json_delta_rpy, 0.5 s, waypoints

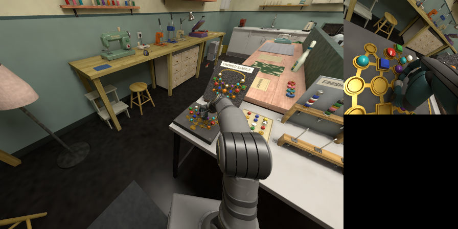R 575 54 33, 0 0 -100, 95 32 0, 6, tips 14 25 89, 17 50 91, 6 38 53. Base. Head 8 42. Camera 38 171 527, 73 10 -68, 14 -99 0

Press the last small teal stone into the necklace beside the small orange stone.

{"arm": {"position": {"x": -12.1, "y": -4.6, "z": 24.1}, "grip": 0.17, "thumb": {"thumb_x": -0.6, "thumb_y": -4.5, "thumb_z": 1.1}, "index": {"index_x": -2.1, "index_y": 7.7, "index_z": 0.1}, "middle": {"middle_x": 0.0, "middle_y": -1.0, "middle_z": 6.0}}, "base": {"forward": 0.0, "left": 0.1, "turn_left": 0.0}}
